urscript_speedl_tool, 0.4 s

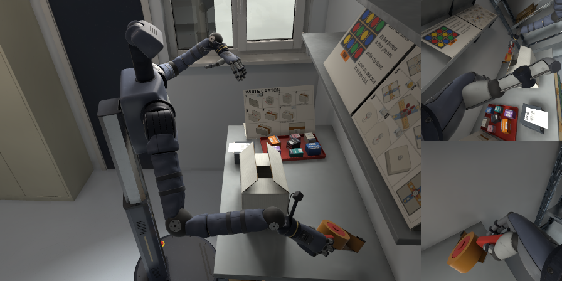R 320 900 662, 56 71 43, 61 0 -79, 15, tips 17 28 125, 22 59 125, 5 58 124, -12 55 119, -17 31 93. L 62 641 1452, 16 96 -24, -53 29 80, 87, tips 122 -4 33, 21 -105 124, 4 -106 125, -12 -107 121, -29 -103 103. Base. Camera 1095, -4 57 82, 100 8 0

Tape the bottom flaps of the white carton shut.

speedl(in_tool([0.000, 0.000, 0.000, 0.00, 0.00, 0.00]), a=5) # right
rq_move(253) # right
set_thumb([0.000, 0.000, 0.000]) # right
set_index([0.000, -0.003, 0.000]) # right
set_middle([0.000, 0.000, 0.000]) # right
set_ring([0.000, 0.000, 0.000]) # right
set_little([0.004, -0.005, -0.010]) # right
speedl(in_tool([0.000, 0.000, 0.000, 0.00, 0.00, 0.00]), a=5) # left
rq_move(7) # left
set_thumb([0.000, 0.000, 0.000]) # left
set_index([0.005, -0.024, -0.013]) # left
set_middle([0.001, -0.038, -0.011]) # left
set_ring([-0.004, -0.039, -0.015]) # left
set_little([-0.007, -0.016, -0.011]) # left
set_base([0.000, 0.000, 0.000])
